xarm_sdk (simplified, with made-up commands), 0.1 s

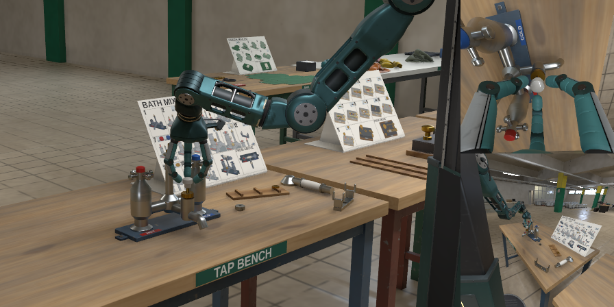R 523 -220 1007, 2 -4 -100, 16 99 -4, 33, tips 0 -25 152, 21 12 152, -21 12 152. Base. Camera 815 1405 1465, -23 -94 -24, -97 24 1
arm.set_servo_cartesian([522.9, -219.8, 1007.3, -177.8, 1.5, 170.7])
arm.set_gripper_position(189)
arm.move_thumb(0.0, -25.0, 152.5)
arm.move_index(21.2, 12.2, 152.4)
arm.move_middle(-21.3, 12.3, 152.3)
base.move(0.0, 0.0, 0.0)

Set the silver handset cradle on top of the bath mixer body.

arm.set_servo_cartesian([522.4, -217.1, 1022.8, -177.9, 1.3, 170.9])
arm.set_gripper_position(192)
arm.move_thumb(0.0, -25.1, 152.5)
arm.move_index(21.6, 12.3, 152.5)
arm.move_middle(-21.6, 12.6, 152.4)
